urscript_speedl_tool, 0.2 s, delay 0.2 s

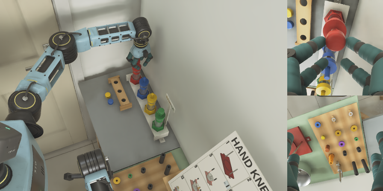R -98 1026 269, 0 100 0, -8 0 100, 112, tips 19 -66 131, 19 66 131, -19 66 131, -19 -66 131. L 38 1102 838, 0 100 1, 84 -1 54, 25, tips 18 21 131, 19 -20 131, -19 -18 131, -19 16 130. Base. Camera 1308, 4 85 52, 100 -5 0

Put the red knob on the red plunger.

speedl(in_tool([0.000, 0.000, 0.000, 0.00, 0.00, 0.00]), a=5) # right
rq_move(0) # right
set_thumb([0.000, 0.000, 0.000]) # right
set_index([0.000, 0.000, 0.000]) # right
set_middle([0.000, 0.000, 0.000]) # right
set_ring([0.000, 0.000, 0.000]) # right
speedl(in_tool([0.000, -0.003, 0.017, 0.00, 0.00, 0.00]), a=5) # left
rq_move(232) # left
set_thumb([0.000, 0.000, 0.000]) # left
set_index([0.000, 0.000, 0.000]) # left
set_middle([0.000, 0.000, 0.000]) # left
set_ring([0.000, 0.000, 0.000]) # left
set_base([0.000, 0.000, 0.00])
